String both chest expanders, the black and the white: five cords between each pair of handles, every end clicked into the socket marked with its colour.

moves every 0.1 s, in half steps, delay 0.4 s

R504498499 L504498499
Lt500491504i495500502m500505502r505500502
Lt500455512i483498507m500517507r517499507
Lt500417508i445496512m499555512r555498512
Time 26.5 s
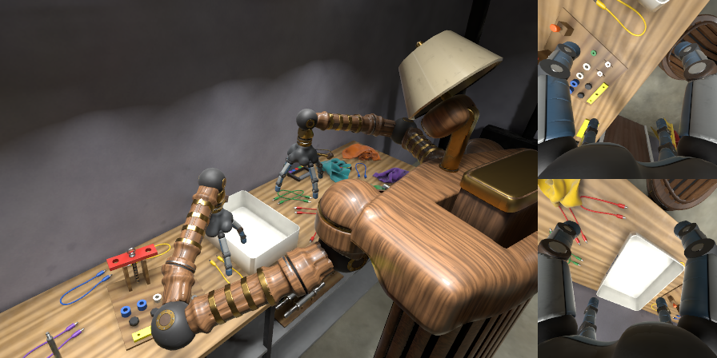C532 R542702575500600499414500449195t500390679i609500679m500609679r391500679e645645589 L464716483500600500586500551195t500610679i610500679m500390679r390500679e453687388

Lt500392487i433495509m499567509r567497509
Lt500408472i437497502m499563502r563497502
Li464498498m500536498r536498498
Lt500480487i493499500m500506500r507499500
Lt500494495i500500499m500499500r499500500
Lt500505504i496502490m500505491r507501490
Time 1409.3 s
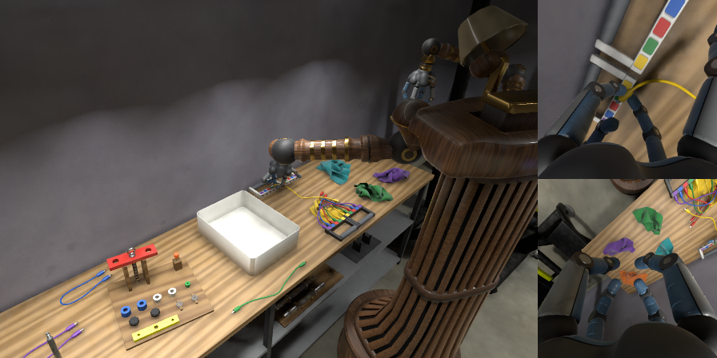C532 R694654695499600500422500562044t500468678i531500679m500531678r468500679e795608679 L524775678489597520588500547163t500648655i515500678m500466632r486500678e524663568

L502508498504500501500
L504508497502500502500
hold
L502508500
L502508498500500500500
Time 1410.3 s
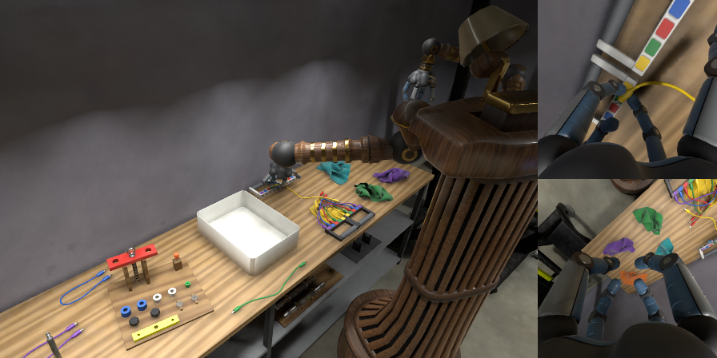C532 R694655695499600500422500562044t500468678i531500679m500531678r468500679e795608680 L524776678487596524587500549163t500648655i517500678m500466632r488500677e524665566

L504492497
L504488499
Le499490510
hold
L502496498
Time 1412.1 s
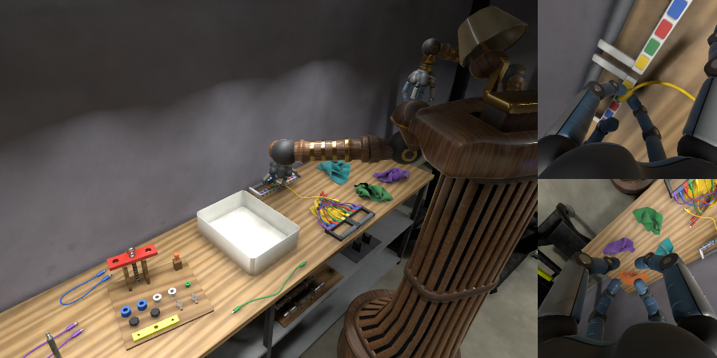C532 R694654695499600500422500562044t500468678i531500679m500531678r468500679e795608679 L524775678487596524587500549163t500648655i516500678m500466632r487499677e524663566

L506496497498510500500
L507496495496520501500
L509496495494528501500
L511498492492534501500
L513498492492536501500e501484520
L513496492492536501500
L513494492492536501500
L513496492492536501500
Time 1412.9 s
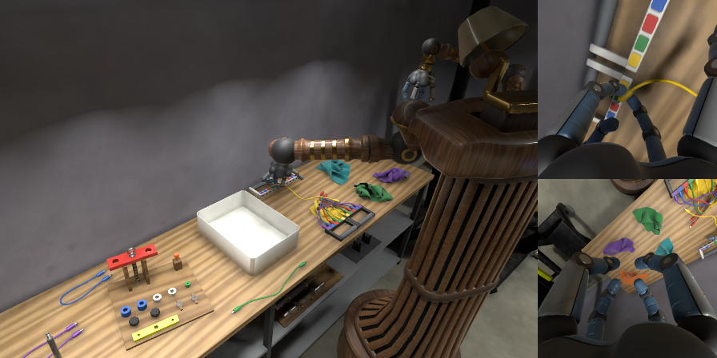C532 R694654695499600500422500562044t500468678i531500679m500531678r468500679e795608679 L526775677490597522594502533163t500648655i516500678m500466632r487499677e524662567

L513496492490536501500
L513496492490536501500e504490524
L513496494492536501500e504490524
L511496492492536501500e504492524
L511496492490536501500
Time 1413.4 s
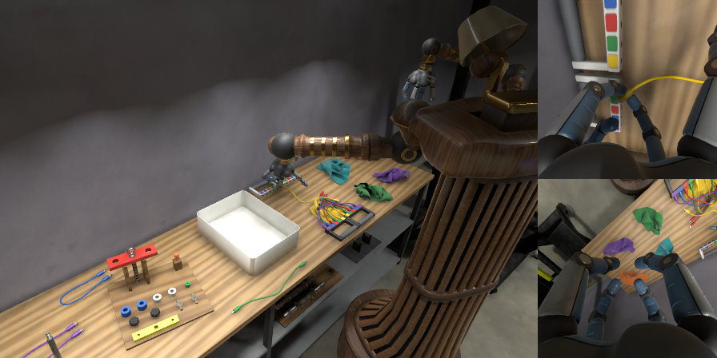C532 R694655695499600500422500562044t500468678i531500679m500531678r468500679e795608679 L529774675496598517600505498163t500648655i516500678m500466632r487499677e524658569

L513496492490534501500
L515496492492534501500
L513496492492536501500
L513496494490536501500
L513500494490534501500e507496531
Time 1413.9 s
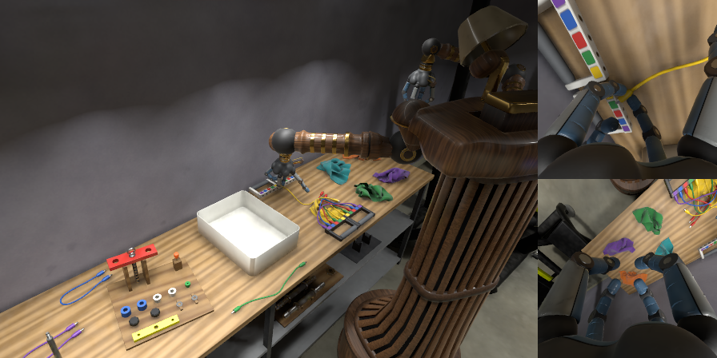C532 R694654695499600500422500562044t500468678i531500679m500531678r468500679e795608679 L532774673499600509593504462163t500648655i516500678m500466632r487499677e524654573

L511512494494528501500e508502525
L507520495496518501500
L503524495498508500500
L504526497
hold
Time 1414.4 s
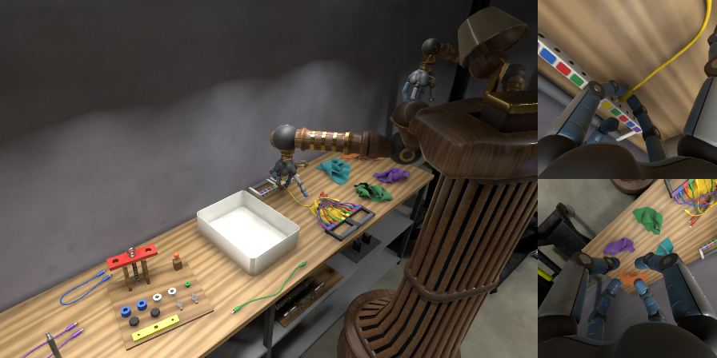C532 R694655695499600500422500562044t500468678i531500679m500531678r468500679e795608679 L535775671500600502575501433163t500648655i516500678m500466632r487499677e525653578

L502500500
hold
hold
hold
L502498498500502500500
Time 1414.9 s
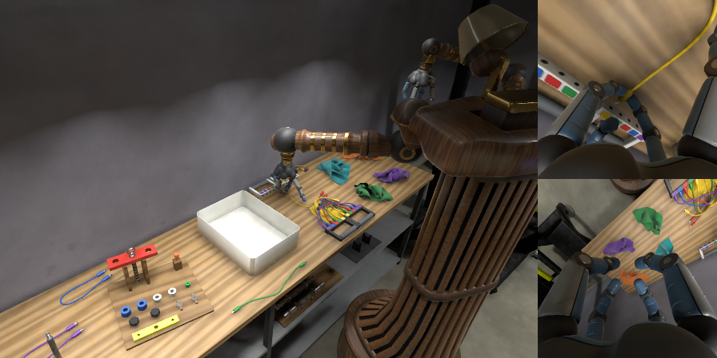C532 R694654695499600500422500562044t500468678i531500679m500531678r468500679e795607680 L535780670500600500571500429163t500648655i516500678m500466632r487499677e526657580

hold
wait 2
L495500505502496500500
L487502510502494498500
L488502512502496498500
L491500509
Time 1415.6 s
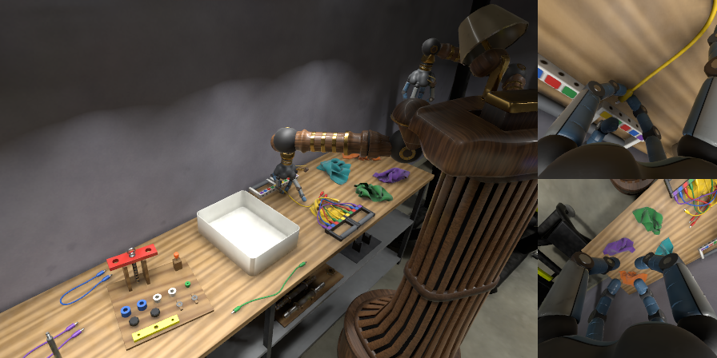C532 R694654695499600500422500562044t500468678i531500679m500531678r468500679e795607680 L535780670500600500570500429163t500648655i516500678m500466632r487499677e526657580

L497498505
hold
hold
hold
hold
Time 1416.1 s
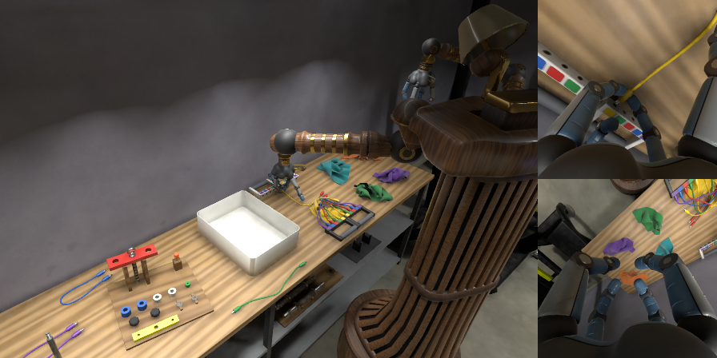C532 R694655695499600500422500562044t500468678i531500679m500531678r468500679e795607680 L532781673502600501572500431163t500648655i516500678m500466632r487499677e526659581

hold
hold
L500498498
L498496498500498500500
hold
hold
L502498500
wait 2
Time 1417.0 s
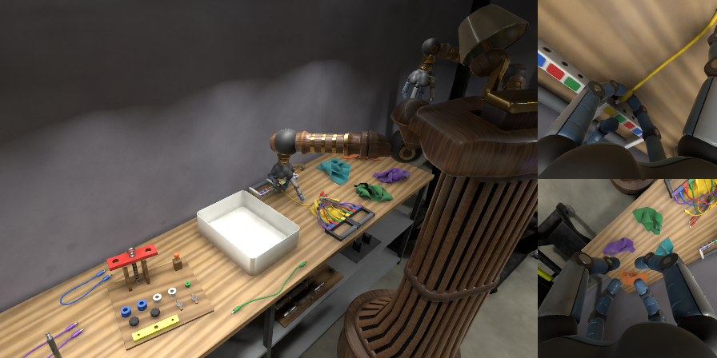C532 R694654695499600500422500562044t500468678i531500679m500531678r468500679e795607680 L532781673502600501573500431163t500648655i516500678m500466632r487499677e526659581

L502498500
L500498500
L500498502
L500496502
L500496502
L498496502
L498498502
hold
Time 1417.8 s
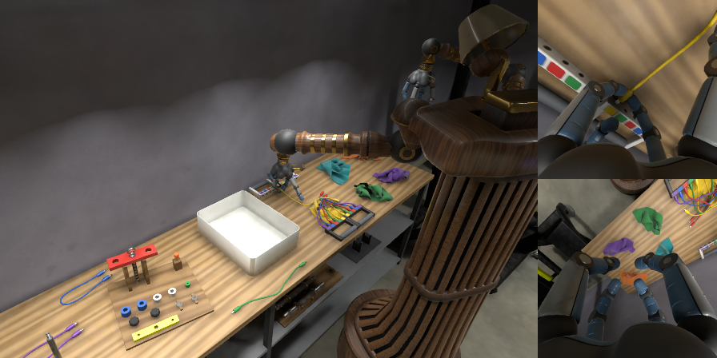C532 R694654695499600500422500562044t500468678i531500679m500531678r468500679e795607680 L531781674502600501573500431163t500648655i516500678m500466632r487500677e527659581

hold
hold
hold
hold
hold
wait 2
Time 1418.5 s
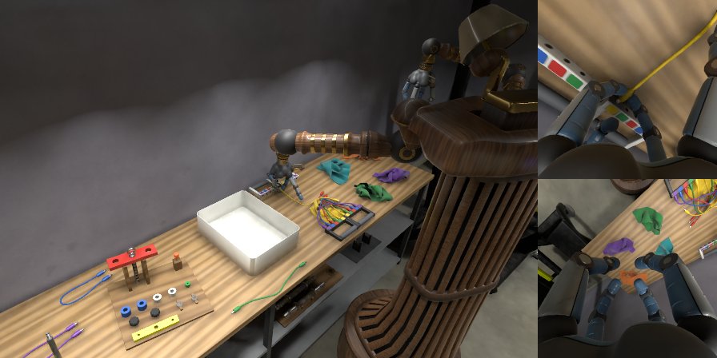C532 R694654695499600500422500562044t500468678i531500679m500531678r468500679e795607680 L531781674502600501573500431163t500648655i516501678m500466632r487501677e527660582

L498498500
L496498503
hold
L499498504
hold
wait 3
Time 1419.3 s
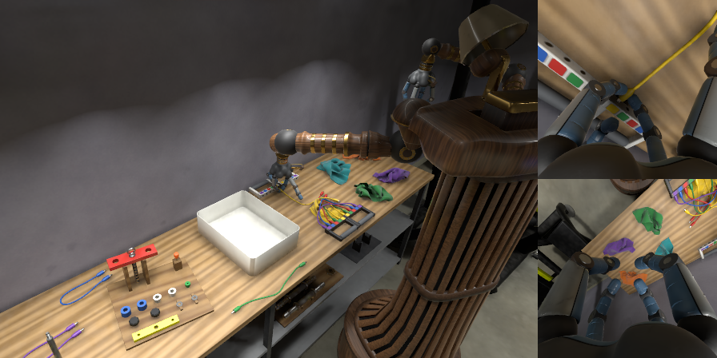C532 R694654695499600500422500562044t500468678i531500679m500531678r468500679e795607680 L530781675502600501573500431163t500648655i516503678m500466632r487502677e527660582

hold
hold
hold
L498496502
L496496503
L497498505
L499498504
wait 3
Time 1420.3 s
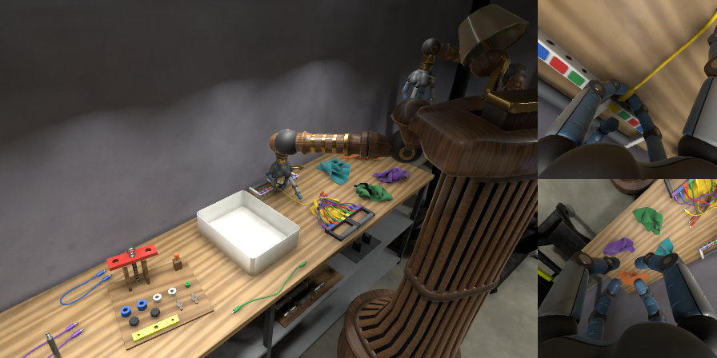C532 R694654695499600500422500562044t500468678i531500679m500531678r468500679e795607680 L529781675502600501573500431163t500648655i516503678m500466632r487502677e527660582

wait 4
L502498500
L502498498
L502498498
hold
hold
Li505500500r492500501
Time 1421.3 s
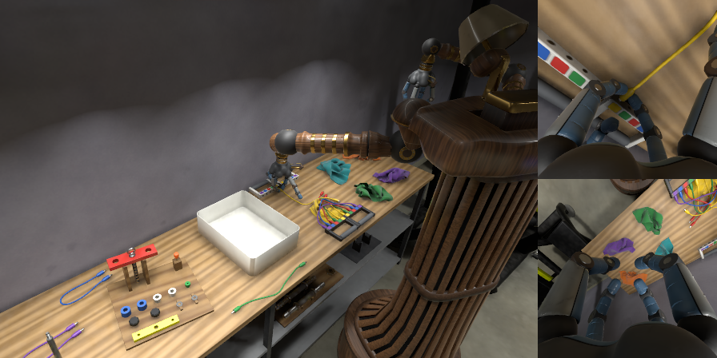C532 R694654695499600500422500562044t500468678i531500679m500531678r468500679e795607680 L529781676502600501573500431163t500648655i516503678m500466632r487502677e527660583

Li508500500
Li508500500r492500500
Li504500501r495500500
Li498499501r500499501
Li494498501r502499501
Lr504499501
Li497498500r503499501
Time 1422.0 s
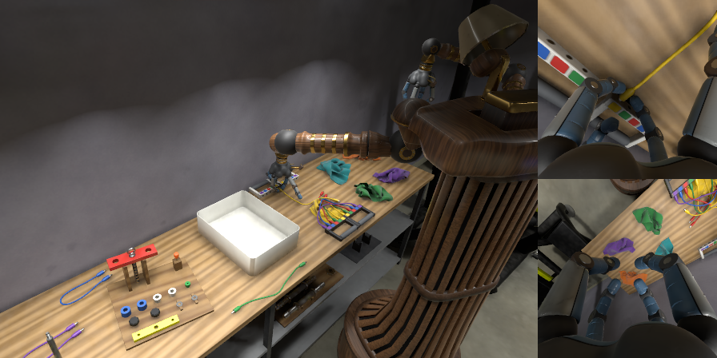C532 R694655695499600500422500562044t500468678i531500679m500531678r468500679e795607680 L529781676502600501573500431163t500648655i522503677m500466632r481502677e527660582

hold
Li499499500
hold
hold
L507496493i499500500
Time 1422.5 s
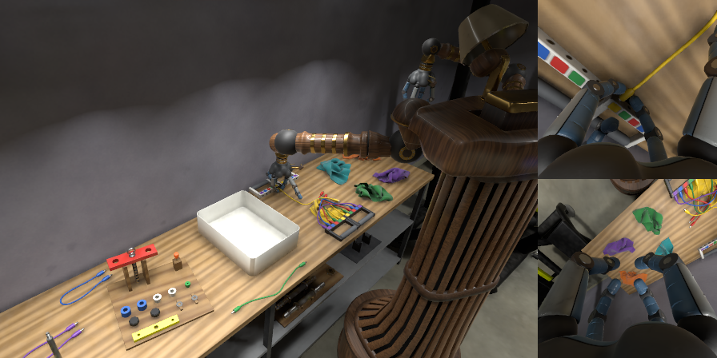C532 R694654695499600500422500562044t500468678i531500679m500531678r468500679e795607680 L529781676502600501573500431163t500648655i518501679m500466632r482501679e527660582

L512496488i498500500e500496500
L516498484e498492502
L518498483e498496498
L516498487498504502500i500500499
L513498494496508503500
L510500497i501500500
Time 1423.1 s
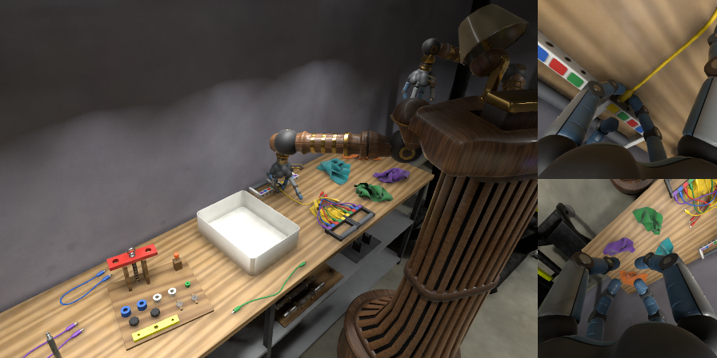C532 R694654695499600500422500562044t500468678i531500679m500531678r468500679e795607680 L530781674502600501573500431163t500648655i518500679m500466632r483500679e527659581

L504500497500502500500
hold
hold
hold
hold
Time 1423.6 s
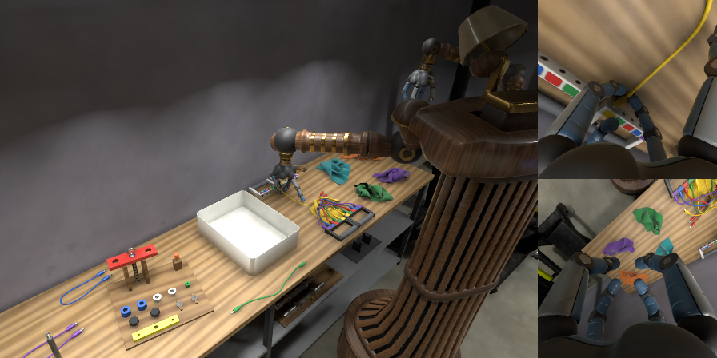C532 R694654695499600500422500562044t500468678i531500679m500531678r468500679e795607679 L534781672500600500570500429163t500648655i517500678m500466632r483500679e526658581

hold
L502498498
L501498496
hold
L501496496
hold
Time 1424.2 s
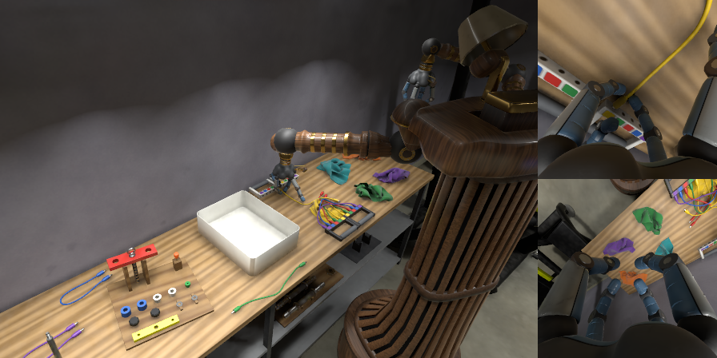C532 R694654695499600500422500562044t500468678i531500679m500531678r468500679e795607679 L534781672500600500570500429163t500648655i517500679m500466632r483500679e526658581

hold
L502498500i491500498r509500498
hold
Li491500498r510500497
Li493500498r507500497
hold
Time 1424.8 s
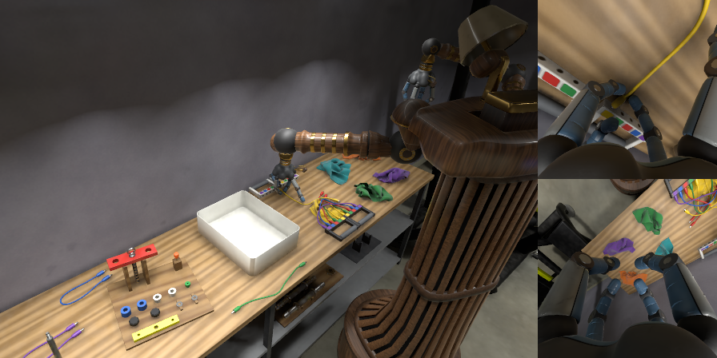C532 R694654695499600500422500562044t500468678i531500679m500531678r468500679e795607679 L534781671500600500570500429163t500648655i517500679m500466632r483500679e526658580

Li494500497
Li489500494
Li484500490
Li483500490
hold
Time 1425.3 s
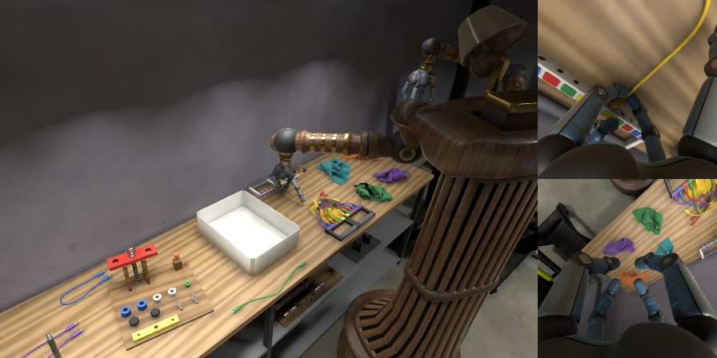C532 R694654695499600500422500562044t500468678i531500679m500531678r468500679e795607679 L534781671500600500570500429163t500648655i511500679m500466632r488500679e526658581

Li484499490
Li484499490
hold
L500498502
L499498506
L497498507
L495498507
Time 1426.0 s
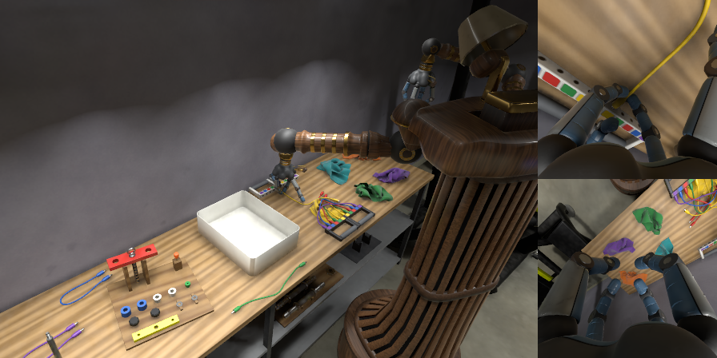C532 R694654695499600500422500562044t500468678i531500679m500531678r468500679e795607679 L534781671500600500570500429163t500648655i510500679m500466632r487500679e526658581

Li484496490r514496493
Li484493490r516493491
Li484490489r516490490
Li483489489r517488490
Li484493490r517493490
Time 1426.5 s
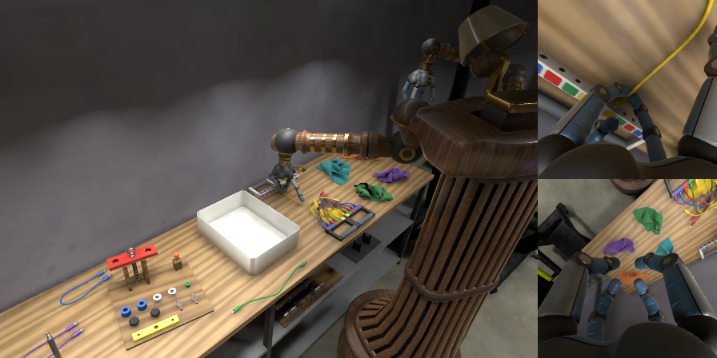C532 R694654695499600500422500562044t500468678i531500679m500531678r468500679e795607679 L533782672501600500570499429163t500648655i510503678m500466632r487503679e527659582

Li483498490r517498490
Li483499490
hold
Li484497490r516497490
hold
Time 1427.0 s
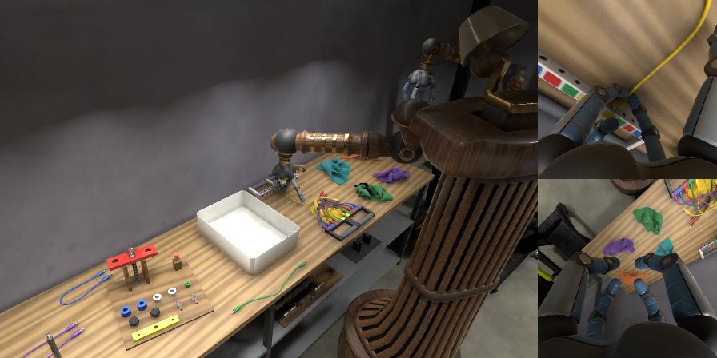C532 R694654695499600500422500562044t500468678i531500679m500531678r468500679e795607680 L533782672501600500570499429163t500648655i511500679m500466632r488500679e527659582

hold
Lr515497491
hold
hold
L492496503
L487496506
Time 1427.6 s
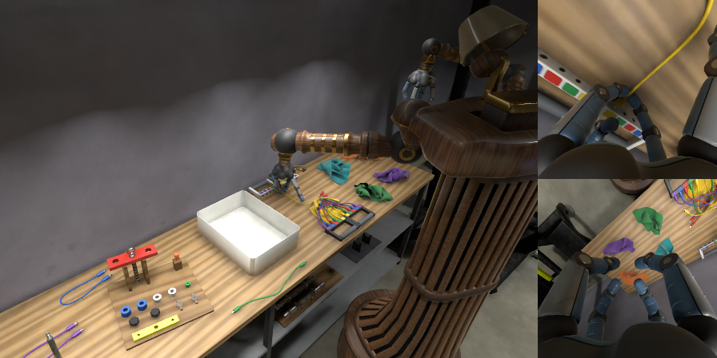C532 R694654695499600500422500562044t500468678i531500679m500531678r468500679e795607680 L533782673501600500570499429163t500648655i511502679m500466632r488503679e527659582

L488496512
L490496516
L488496514r515494491
L483496511i485491491
L485496510i485489491
Li484490490
Lr516492491
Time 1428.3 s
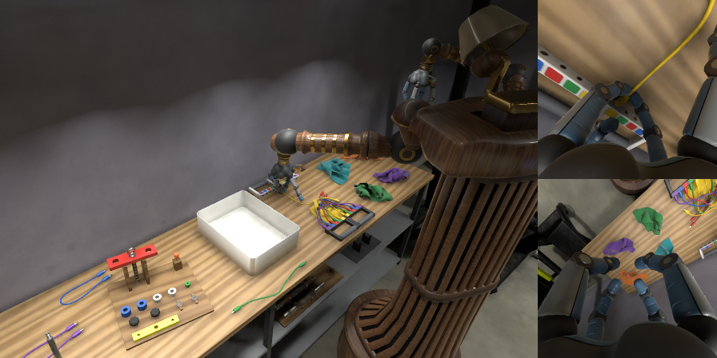C532 R694654695499600500422500562044t500468678i531500679m500531678r468500679e795607680 L532782674501600499570499429163t500648655i511507678m500466632r488507679e527660583

hold
hold
L491494507
L489494508
L487496510
